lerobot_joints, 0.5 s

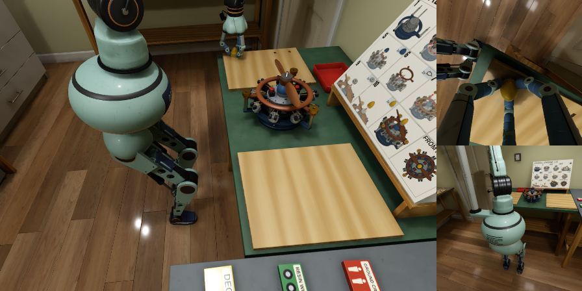R joints -32 30 121 -11 22 43, 327 222 829, -1 0 -100, 100 -2 -1, 27, tips 0 -21 146, 18 10 146, -19 11 146. Torso joints 268. Base. Camera 204 -758 1342, 2 67 -74, 100 -8 -4
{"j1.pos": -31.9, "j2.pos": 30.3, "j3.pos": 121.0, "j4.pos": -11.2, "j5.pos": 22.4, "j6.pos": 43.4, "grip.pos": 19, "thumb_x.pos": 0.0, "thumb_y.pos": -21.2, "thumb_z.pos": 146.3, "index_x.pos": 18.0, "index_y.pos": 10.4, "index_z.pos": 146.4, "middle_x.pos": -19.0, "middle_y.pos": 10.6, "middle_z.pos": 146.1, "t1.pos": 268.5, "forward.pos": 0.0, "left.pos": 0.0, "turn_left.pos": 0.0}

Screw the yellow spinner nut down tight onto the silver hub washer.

{"j1.pos": -29.8, "j2.pos": 23.4, "j3.pos": 122.3, "j4.pos": -8.8, "j5.pos": 27.6, "j6.pos": 31.2, "grip.pos": 7, "thumb_x.pos": 0.0, "thumb_y.pos": 0.8, "thumb_z.pos": 135.3, "index_x.pos": -7.0, "index_y.pos": -3.6, "index_z.pos": 129.4, "middle_x.pos": 6.0, "middle_y.pos": -3.4, "middle_z.pos": 130.1, "t1.pos": 268.5, "forward.pos": -0.1, "left.pos": 0.0, "turn_left.pos": 0.0}
